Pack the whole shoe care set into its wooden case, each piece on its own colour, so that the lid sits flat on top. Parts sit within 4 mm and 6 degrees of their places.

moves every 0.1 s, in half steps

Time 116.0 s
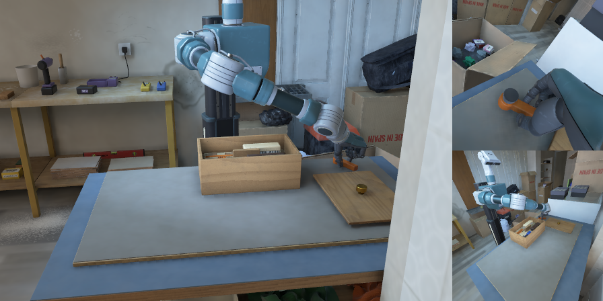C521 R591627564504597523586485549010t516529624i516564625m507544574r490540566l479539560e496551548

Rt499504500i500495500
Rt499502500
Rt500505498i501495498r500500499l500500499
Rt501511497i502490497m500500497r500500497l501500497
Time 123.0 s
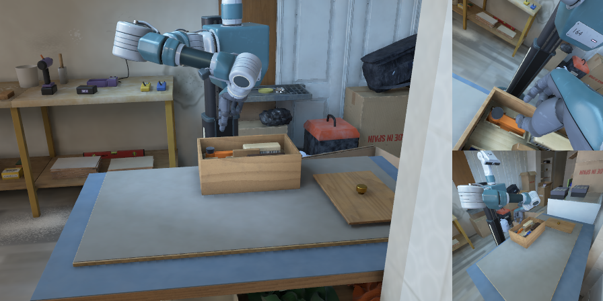C521 R494589554480598509491489599013t515527624i516566626m506544571r490541564l478540558e437528550

Rm500500502
Rm500500502l500500501
Rm500500502r500500501
R500500503
hold
R500502503
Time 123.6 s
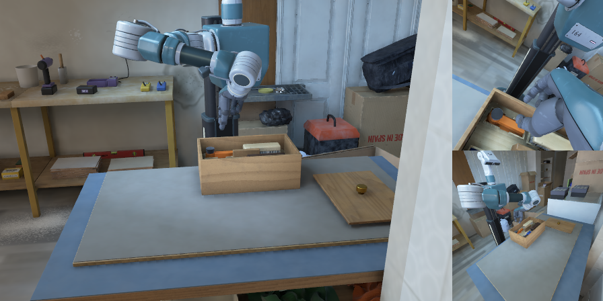C521 R494589554479597509491489599013t515527624i516566626m506544574r490541566l479539559e437528550

hold
hold
hold
B500500501
B499501510
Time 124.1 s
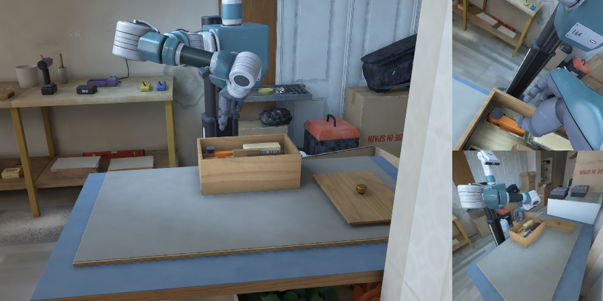C521 R494589554479597509491489599013t515527624i516566626m506544574r490541566l479539559e437528550

B497502526
B494503544
B492503557
B491504566
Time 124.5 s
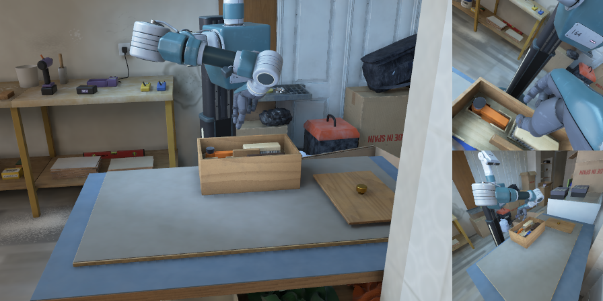C521 R508589557478597506478489597013t515527624i516566626m506544574r490541566l479539559e449528546

B491504570
B491504570
B491504564
B493503554
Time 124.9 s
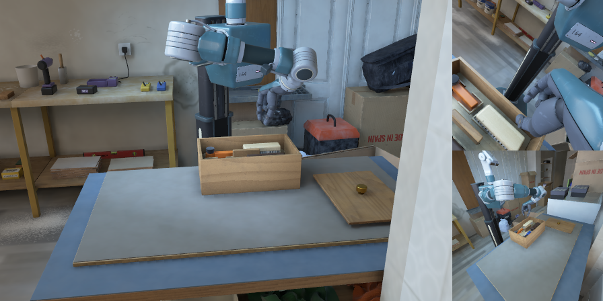C521 R527589564477597502460489591013t515527624i516566626m506544574r490541566l479539559e472528542

B495502540
B497501523
B499501510
B500500513
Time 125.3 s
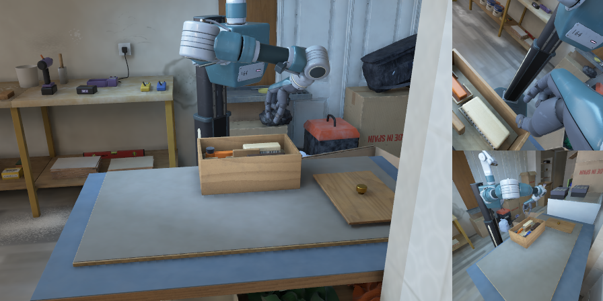C521 R533589567477597500454489588013t515527624i516566626m506544574r490541566l479539559e481528542

B501499529
B501498548
B502498561
B502499569
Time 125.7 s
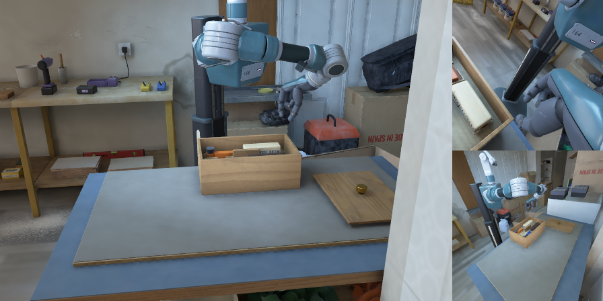C521 R547589572478597497442489581013t515527624i516566626m506544574r490541566l479539559e496528540

B502499572
B502498569
B502498562
B501499551
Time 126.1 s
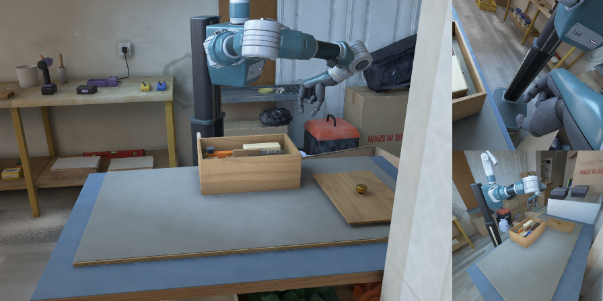C521 R564589582479597493427489568013t515527624i516566626m506544574r490541566l479539559e521528540

B501499536
B500499519
hold
hold
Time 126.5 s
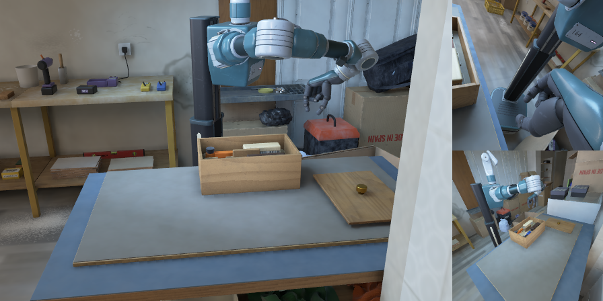C521 R568589585479597492424489564013t515527624i516566626m506544574r490541566l479539559e530528542

hold
hold
R501500499500498500500
R507500476501492499500t499495500i499506500
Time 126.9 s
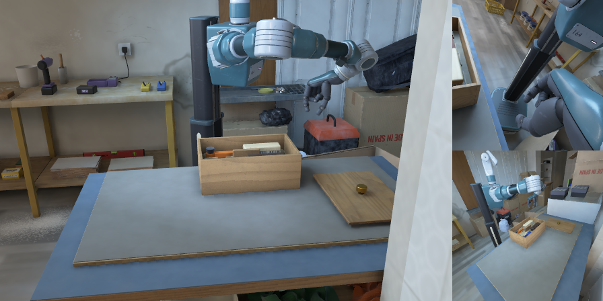C521 R568589584479597492423489563013t515527624i516566626m506544574r490541566l479539559e529528542

R514502449501484496500t500490500i500510500
R522514421503474494500
R526524405503464494500t500494500e511496506
R526532399503458494500e513494507
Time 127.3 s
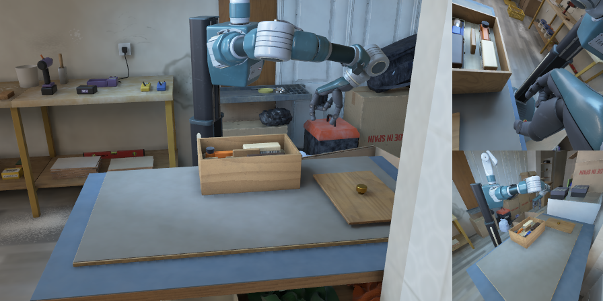C521 R573593566485598491412490546027t515518624i516576626m506544574r490541566l479539559e530529542

R526532399503454492500e513492507
R524534399506452491500e511496506
R522532401506450491500e513502504
R524534402507450493500e510512501
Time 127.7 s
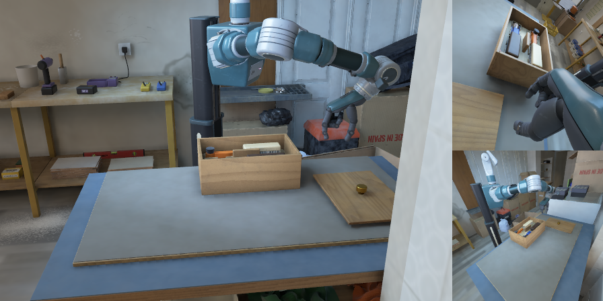C521 R578600545493599493401494514028t515517625i516576626m506544574r490541566l479539559e532528543

R524536402506452494500
R525536401506452494500
R525538401507454496500
R524538405507458496500
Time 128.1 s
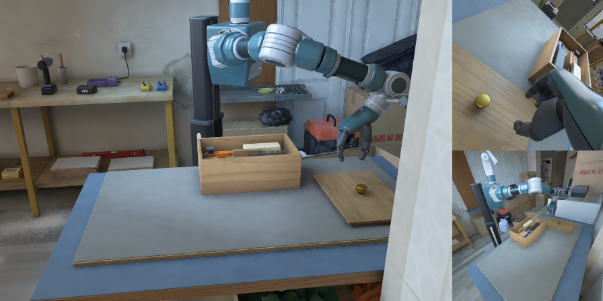C521 R584608524498600498402497481028t515517625i516576626m506544574r490541566l479539559e534533543

R521538414504466496500
R514534432503474497500
R508530452501482499500
R503518475499490499500
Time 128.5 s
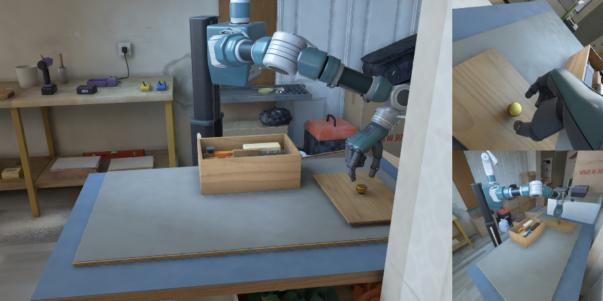C521 R587615511499600501406499465028t515517625i516576626m506544574r490541566l479539559e537538544

R500508494499496499500
hold
R499498504
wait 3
R499496504
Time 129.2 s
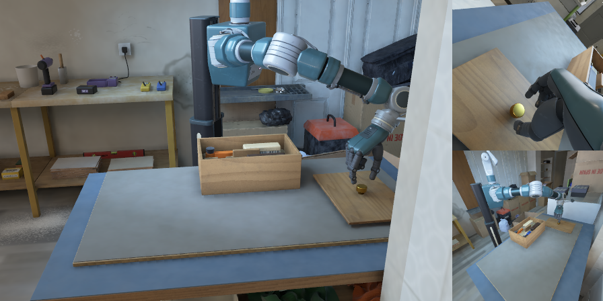C521 R587616511500600500407500464028t515517625i516576626m506544574r490541566l479539559e537538544

hold
hold
R499498501
hold
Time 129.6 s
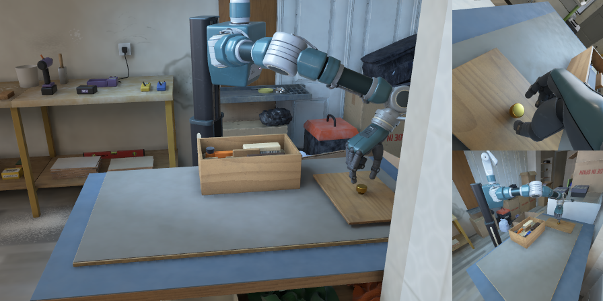C521 R587615511500600500407500464028t515517625i516576626m506544574r490541566l479539559e537538544

R497506503t500506500i499494500
R497520503
R497530503t500506500i500493500
R497530503t500505500i500493500
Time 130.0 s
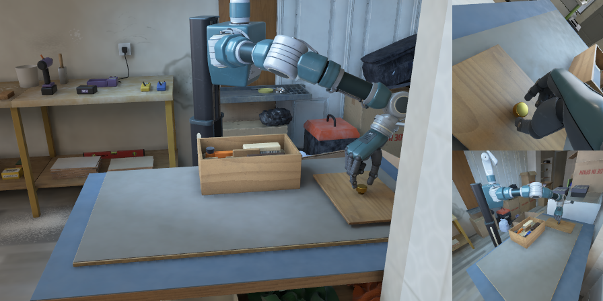C521 R586620511499600500407499464019t515523625i515570626m506544574r490541566l479539559e538540544

R499524504t500504500i500493500
R500514503t500504500i500493500
R500508503t500505500i501492500
Rt500501500i501496499
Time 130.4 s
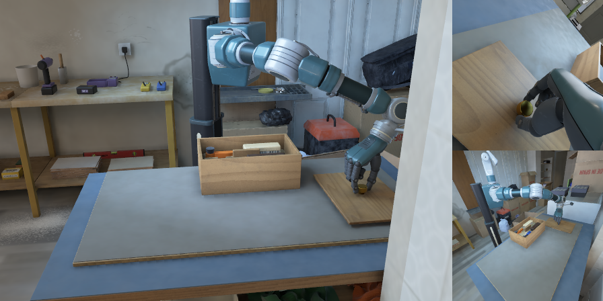C521 R586623511499600500407499464014t515526625i515565627m506544574r490541566l479539559e539542544

Rt500507498i501490497m500500499r500500499
Rt501515496i502484494m500500497r500500497l500500497
Rt502521494i503479493l501500497
R499484504m500500497r500500497
R497458503m500500497r500500497l501501498
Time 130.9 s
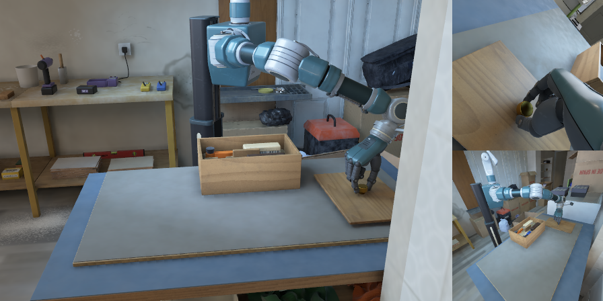C521 R587623511499600500407499464012t515526625i515563626m506544571r491541563l479539557e539542544

R499422501m500500497l500500498
R497388503m500500497r499500497l500500498
R499376504m500500497r499500497l500500498
R499382504
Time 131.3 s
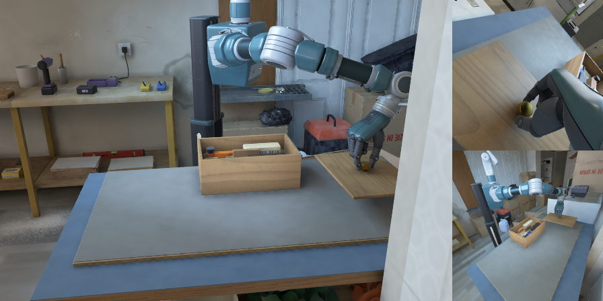C521 R587603511500600500407500464012t515526625i515563626m506544568r490540560l479540554e535532543

R499402504m500500497r500501497l500501498
R499422504
R499448504m500500497l500501498
hold
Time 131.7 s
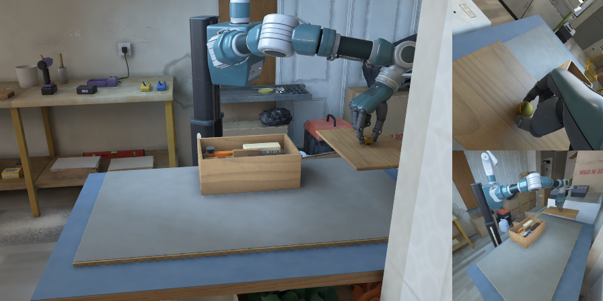C521 R587587511500600500407500464013t515526625i515563626m506544565r490541557l478541552e533526544

R497492503m500501498r500501499l500501499
hold
hold
hold
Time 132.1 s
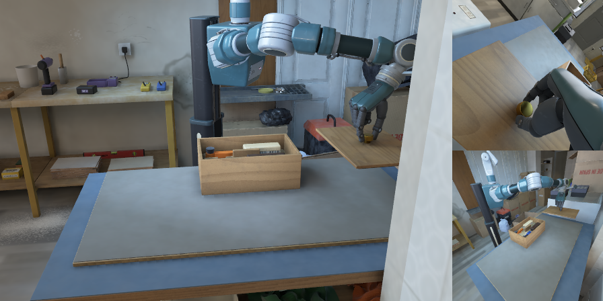C521 R587587511500600500407500464013t515526625i515563626m506545563r490542556l478542551e533525544

hold
hold
hold
B497500500
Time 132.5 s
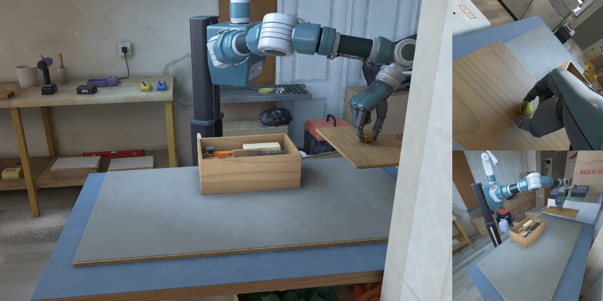C521 R587587511500600500407500464013t515526625i515563626m506545563r490542556l478542551e533525544

R499496504 B487501500
B472501500
B457502500
B445502500
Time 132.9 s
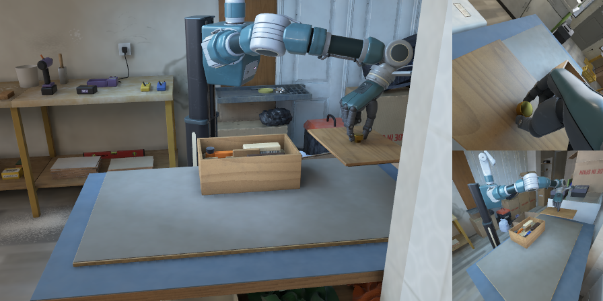C521 R579587515499600500407499464013t515526625i515563626m506545563r490542556l478542551e523525548

B439503500
B437503500
B439503500
B445503500
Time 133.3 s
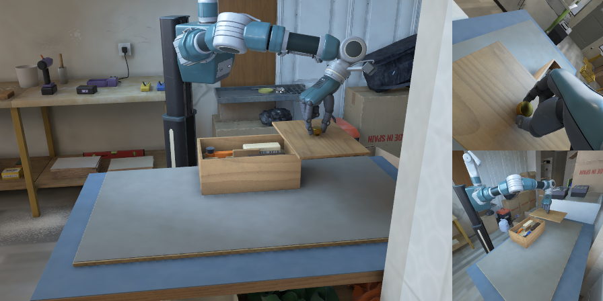C521 R554586527500600500407500464013t515526625i515563626m506545563r490542556l478542551e501525560

B455502500
R501498501 B467501500
B481501501
hold
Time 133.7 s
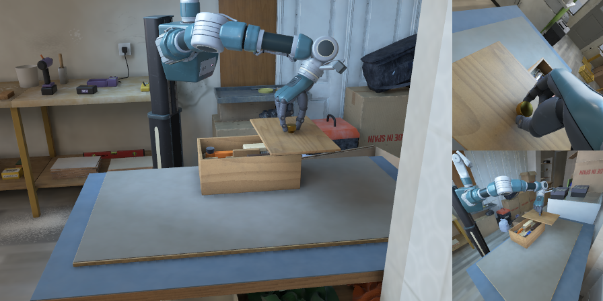C521 R541587534500600500407500464013t515526625i515563626m506545563r490542556l478542551e488526567

hold
hold
hold
hold
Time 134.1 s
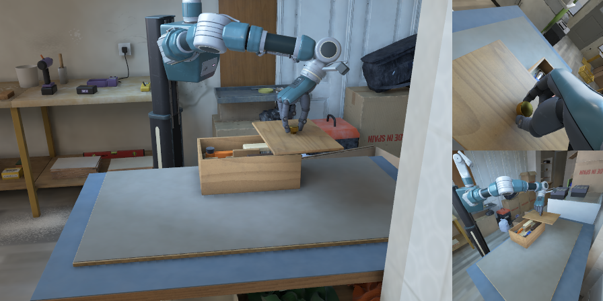C521 R543587534499600500407499464013t515526625i515563626m506545563r490542556l478542551e488526567

hold
hold
hold
hold
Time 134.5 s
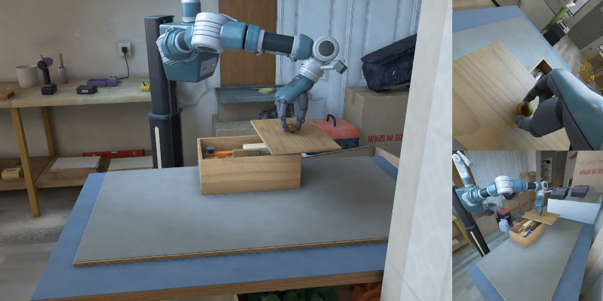C521 R541587534500600500407500464013t515526625i515563626m506545563r490542556l478542551e488525567

hold
R492488506500492500500
R484482507500484500500
R475482511500474500500
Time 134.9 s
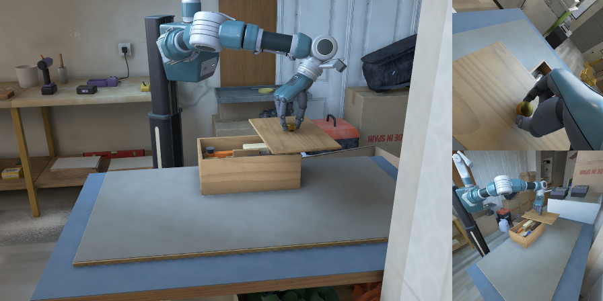C521 R540585535499600500409500459013t515526625i515563626m506545563r490542556l478542551e485524566

R469486514500466500500
R466492514500460500500
R468496513500460500500
R469498514500460500500
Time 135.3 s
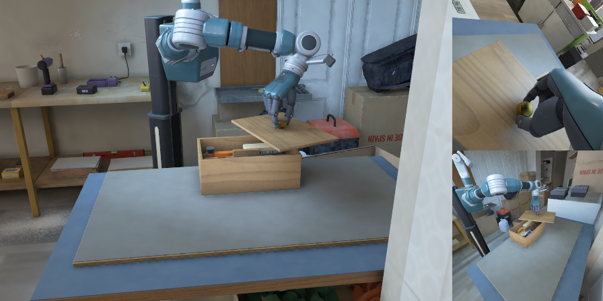C521 R534584537500600500423500437013t515526625i515563626m506545563r490542556l478542551e473522562

R472498514500460500500
R472498514501460501500
R472498511501460501500
R472500511500458500500
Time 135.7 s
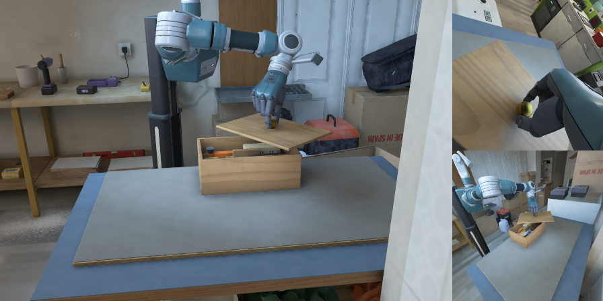C521 R528585539499600501444500417013t515526625i515563626m506545563r490542556l478542551e461524560

R473500513500458500500
R473500513500460500500
R473500513500460500500
R473502513500460500500
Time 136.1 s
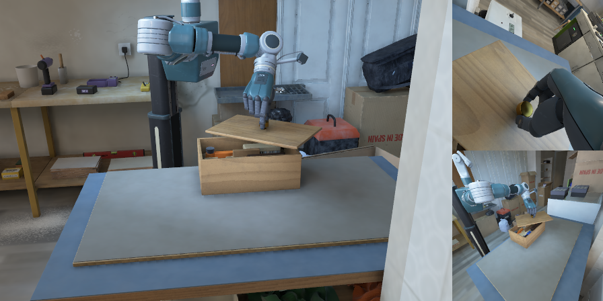C521 R523586541499600501472500404013t515526625i515563626m506545563r490542556l478542551e448528559

R473504513500460500500
R472504511500460500500
R472506511499460501500
R472508511499460501500
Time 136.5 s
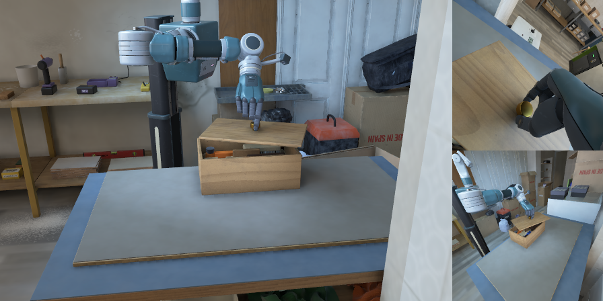C521 R517588543498600500501500400013t515526625i515563626m506545563r490542556l478542551e435535559

R473512513500462500500
R477514511500466500500
R482516510500470500500
R487516507500478500500
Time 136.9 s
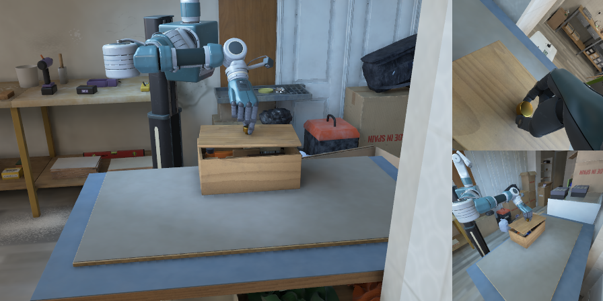C521 R512591544498600500526500403013t515526625i515563626m506545563r490542556l478542551e424543561

R493514504500484500500
R499508504500490500500
hold
hold
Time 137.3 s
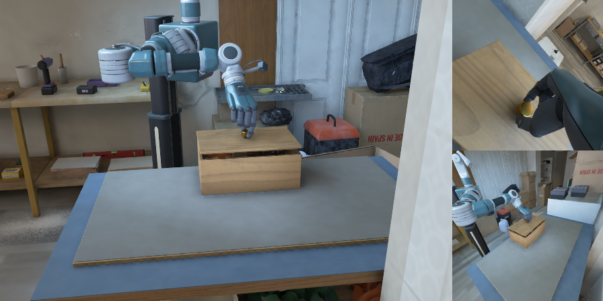C521 R512594545498600500534500406013t515526625i515563626m506545563r490542556l478542551e421546562

hold
hold
hold
R499494501
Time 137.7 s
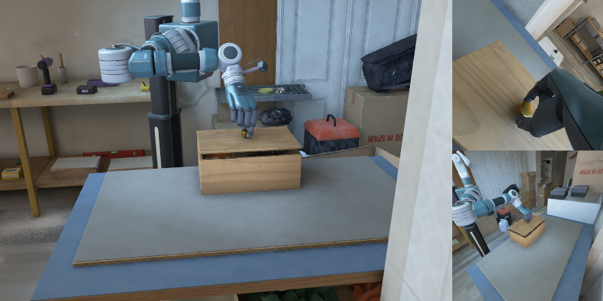C521 R512594545498600500533500406013t515526625i515563626m506545563r490542556l478542551e421546562

hold
R500496503
hold
R500496503
hold
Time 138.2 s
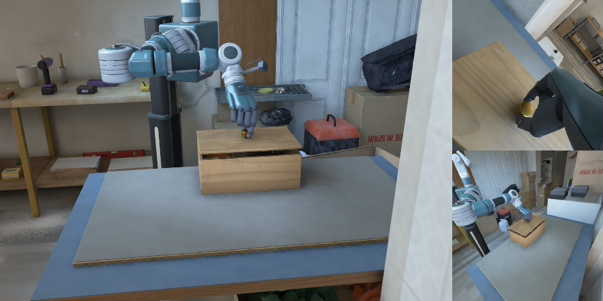C521 R512594544498600500533500406013t515526625i515563626m506545563r490542556l478542551e421546562

R500500503
R500504503501502499500
R499508504
R499508504
